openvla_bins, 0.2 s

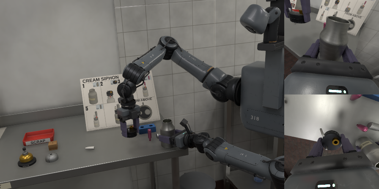R -53 172 1312, 7 95 30, 79 -24 56, 57. L 118 193 1341, -66 -4 75, 73 -26 63, 70. Base. Camera 1504, -8 -95 -31

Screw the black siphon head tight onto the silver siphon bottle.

147 107 125 124 67 108 127 128 128 128 128 128 128 162 128 128 128
